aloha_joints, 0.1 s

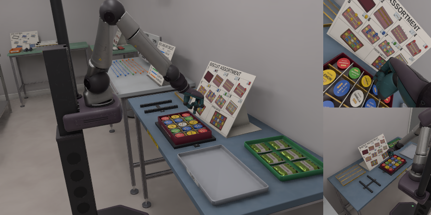R joints 61 31 39 120 23 4 -59, 479 -137 946, 0 -1 -100, 100 8 0, 0, tips 22 45 80, 17 48 124, 6 43 75, -10 40 66, -22 38 60. Torso joints 711. Base. Camera -22 -1389 1460, 25 91 -34, 95 -29 -7
[1.067, 0.540, 0.688, 2.103, 0.406, 0.065, -1.032, 0.00, 0.022, 0.045, 0.080, 0.017, 0.048, 0.124, 0.006, 0.043, 0.075, -0.010, 0.040, 0.066, -0.022, 0.038, 0.060, 0.711, 0.000, 0.000, 0.000]

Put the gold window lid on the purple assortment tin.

[1.099, 0.624, 0.806, 2.055, 0.307, 0.199, -1.189, 0.00, 0.021, 0.045, 0.080, 0.017, 0.048, 0.125, 0.006, 0.043, 0.074, -0.010, 0.040, 0.066, -0.023, 0.038, 0.060, 0.711, 0.000, 0.000, 0.000]
